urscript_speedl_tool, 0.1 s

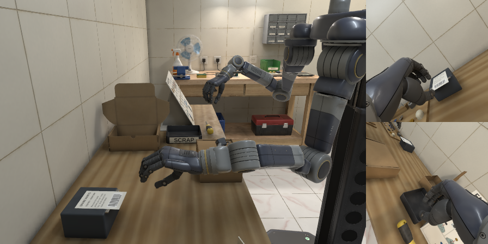R 145 312 1236, -22 96 -17, -76 -28 -58, 21, tips 15 29 125, 21 65 125, 4 65 125, -13 65 122, -27 67 109. L -82 350 581, -68 74 5, 73 68 -6, 26, tips 15 -26 124, 21 -67 125, 4 -67 125, -13 -68 122, -27 -70 109. Base. Camera 1289, 0 32 95, 100 1 0

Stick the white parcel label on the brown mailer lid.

speedl(in_tool([0.000, 0.000, 0.000, 0.00, 0.00, 0.00]), a=5) # right
rq_move(199) # right
set_thumb([0.000, 0.000, 0.000]) # right
set_index([0.000, 0.000, 0.000]) # right
set_middle([0.000, 0.000, 0.000]) # right
set_ring([0.000, 0.000, 0.000]) # right
set_little([0.000, 0.000, 0.000]) # right
speedl(in_tool([-0.009, 0.002, 0.009, 0.00, 0.00, 0.00]), a=5) # left
rq_move(185) # left
set_thumb([0.000, 0.000, 0.000]) # left
set_index([0.000, 0.000, 0.000]) # left
set_middle([0.000, 0.000, 0.000]) # left
set_ring([0.000, 0.000, 0.000]) # left
set_little([0.000, 0.000, 0.000]) # left
set_base([0.000, 0.000, 0.00])
